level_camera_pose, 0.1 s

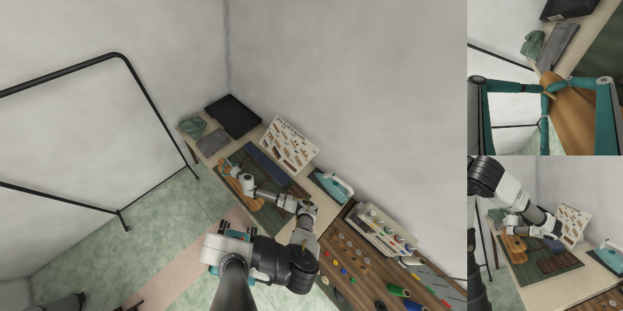R -83 1060 545, -58 43 70, 27 91 -33, 8, tips 0 -9 166, 9 5 167, -10 4 167. Base. Camera 1990, 0 87 49, 100 0 0
R479765386442543570527591467008t500500500i500500500m500500500 B500500500

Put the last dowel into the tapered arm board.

R480765385442544568528590466005t500501500i498500499m502500499
